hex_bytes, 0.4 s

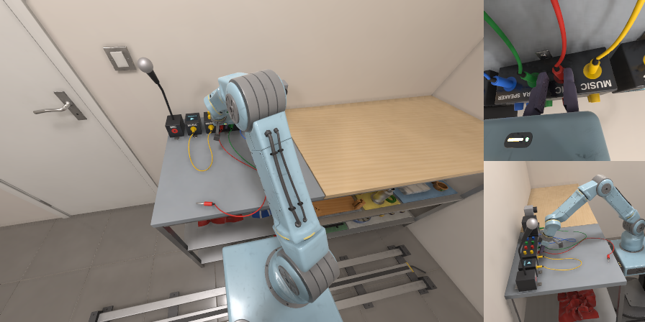R -108 482 649, -9 89 45, -98 0 -18, 25. Camera 534, 0 75 66, 100 0 0

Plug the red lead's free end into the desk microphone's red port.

98D8685637047E660AA58
